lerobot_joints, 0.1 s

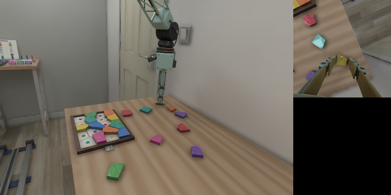R joints -24 62 64 0 54 -125, 948 399 42, 0 0 -100, 53 85 0, 57. Torso joints 154. Camera 470 -277 356, 47 81 -37, 88 -48 7
{"j1.pos": -23.5, "j2.pos": 62.4, "j3.pos": 64.0, "j4.pos": -0.2, "j5.pos": 53.7, "j6.pos": -124.6, "grip.pos": 33, "t1.pos": 153.6}

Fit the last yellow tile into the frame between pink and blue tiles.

{"j1.pos": -23.5, "j2.pos": 62.8, "j3.pos": 64.2, "j4.pos": -0.2, "j5.pos": 53.1, "j6.pos": -124.6, "grip.pos": 33, "t1.pos": 153.7}
